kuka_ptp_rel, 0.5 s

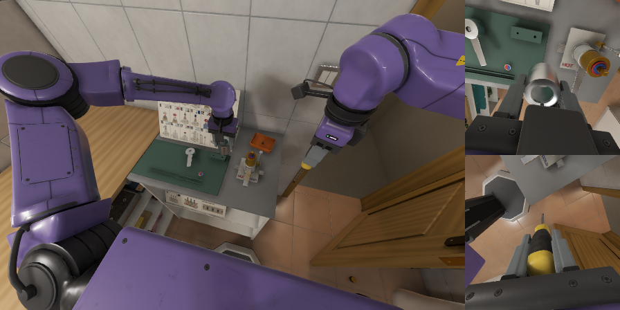R joints 145 40 67 115 98 107 -39, 377 -117 357, 0 0 -100, 94 -33 0, 30. L joints 127 34 52 105 -39 -83 79, 486 143 195, 0 1 -100, -1 -100 -1, 50. Torso joints 804. Base. Head 14 54. Camera 121 18 660, 56 14 -81, 25 -97 0

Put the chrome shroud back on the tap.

R: PTP_REL {A1 -0.03, A2 -0.22, A3 0.08, A4 -0.10, A5 0.06, A6 -0.01, A7 0.11}
R: GRIP(20.3)
L: PTP_REL {A1 -5.30, A2 -14.13, A3 3.21, A4 -11.77, A5 2.70, A6 0.86, A7 2.56}
L: GRIP(39.5)
